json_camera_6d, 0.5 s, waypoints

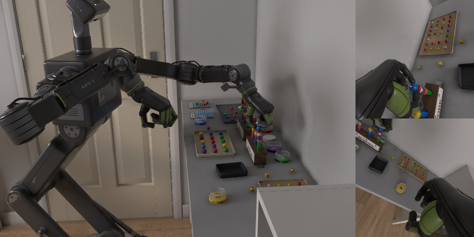R -56 32 1172, 4 94 34, 99 -1 -10, 13, tips 17 27 106, 18 67 107, 7 44 74, -10 40 66, -21 39 60. L 297 44 1439, 6 94 33, -66 -21 72, 8, tips 18 -31 106, 18 -63 108, 7 -44 70, -10 -40 63, -21 -39 57. Base. Camera 660, -4 -94 -34
{"right": {"position": [-0.056, 0.032, 1.172], "rotation": [0.090, -0.345, 0.934, 0.995, -0.010, -0.100], "gripper": 0.013, "thumb": [0.017, 0.027, 0.106], "index": [0.018, 0.067, 0.107], "middle": [0.007, 0.044, 0.074], "ring": [-0.010, 0.040, 0.066], "little": [-0.021, 0.039, 0.060]}, "left": {"position": [0.297, 0.044, 1.439], "rotation": [-0.746, 0.259, -0.614, -0.664, -0.210, 0.718], "gripper": 0.008, "thumb": [0.018, -0.031, 0.106], "index": [0.018, -0.063, 0.108], "middle": [0.007, -0.044, 0.070], "ring": [-0.010, -0.040, 0.063], "little": [-0.021, -0.039, 0.057]}, "base": [0.000, 0.000, 0.000]}

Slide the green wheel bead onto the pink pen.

{"right": {"position": [-0.056, 0.032, 1.173], "rotation": [0.090, -0.344, 0.935, 0.995, -0.011, -0.100], "gripper": 0.013, "thumb": [0.017, 0.027, 0.106], "index": [0.018, 0.067, 0.107], "middle": [0.007, 0.044, 0.074], "ring": [-0.010, 0.041, 0.065], "little": [-0.021, 0.039, 0.060]}, "left": {"position": [0.296, 0.032, 1.435], "rotation": [-0.746, 0.259, -0.614, -0.664, -0.210, 0.718], "gripper": 0.012, "thumb": [0.018, -0.028, 0.106], "index": [0.018, -0.065, 0.108], "middle": [0.007, -0.044, 0.073], "ring": [-0.010, -0.040, 0.065], "little": [-0.021, -0.039, 0.059]}, "base": [0.000, 0.000, 0.000]}
